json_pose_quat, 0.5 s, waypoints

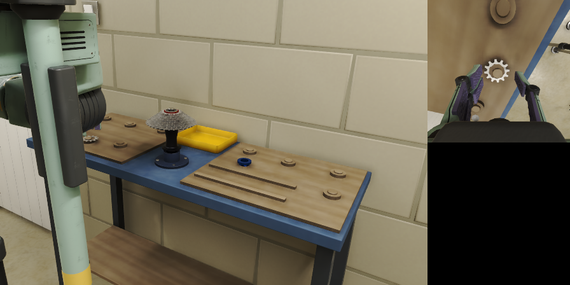R 527 309 58, 0 -1 -100, -94 -35 0, 60. Base. Camera -208 -580 424, 81 47 -35, 51 -86 3
{"arm": {"position": [0.527, 0.309, 0.058], "rotation": [0.003, 0.821, -0.571, 0.002], "gripper": 0.060}, "base": [0.000, 0.000, 0.000]}

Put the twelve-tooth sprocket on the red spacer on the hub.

{"arm": {"position": [0.530, 0.312, 0.034], "rotation": [0.002, 0.821, -0.570, 0.001]}}
